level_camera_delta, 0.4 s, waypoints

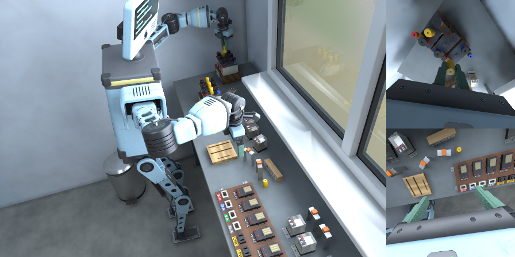R 40 863 871, 0 100 1, 23 1 -97, 110. L 67 879 1758, 0 100 -1, 68 -1 -73, 19. Base. Camera 1113, -10 65 75, 99 15 0

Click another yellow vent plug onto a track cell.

R500500500 L503548536501500500481 B500500500
